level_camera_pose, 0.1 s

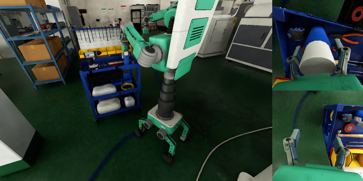R 111 268 1452, 0 100 0, -99 0 -16, 90. L -134 414 1342, 0 100 -1, -72 0 -70, 84. Base. Camera 555, -2 56 83, 100 3 0
R528567613500600500401500484090 L466603586500600499428500430084 B500500500

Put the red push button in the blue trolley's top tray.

L466602585500600499429500430084
